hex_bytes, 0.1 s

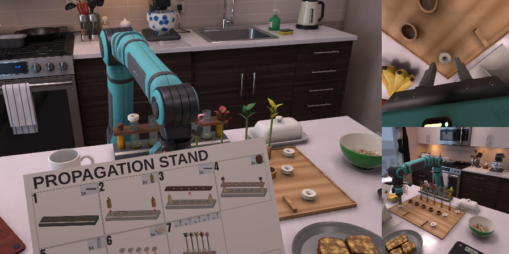R -35 514 737, 0 100 0, 95 0 -32, 46. Camera 582, 0 42 91, 100 1 0

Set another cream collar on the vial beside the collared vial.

7EF7FD7FA80080080095B
